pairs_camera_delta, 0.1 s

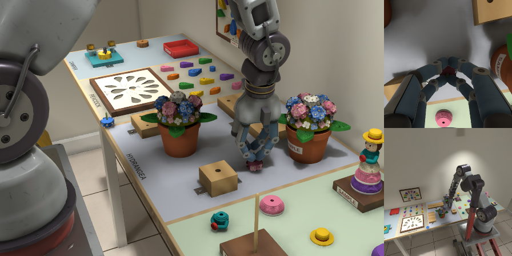R 134 47 1024, 0 80 60, 97 -14 19, 0, tips 18 -6 148, 18 7 148, -18 5 147, -18 -9 147. Base. Camera 585, -4 -87 -48

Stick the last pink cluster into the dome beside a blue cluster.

position x=-2 y=-6 z=+14 thumb thumb_x=+0 thumb_y=+4 thumb_z=-2 index index_x=+0 index_y=-5 index_z=-2 middle middle_x=+0 middle_y=-3 middle_z=-1 ring ring_x=+0 ring_y=+2 ring_z=-1 | base forward=+0 left=+0 turn_left=+0.0
